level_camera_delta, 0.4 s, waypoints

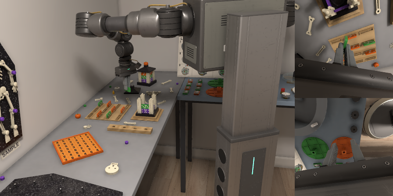R 551 465 1661, 0 100 0, -4 0 -100, 34. L -134 508 1456, -1 100 1, -74 0 -67, 5. Base. Camera 655, -2 37 93, 100 5 0

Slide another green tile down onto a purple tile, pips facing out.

R500500500 L603505484499440499495 B500500500
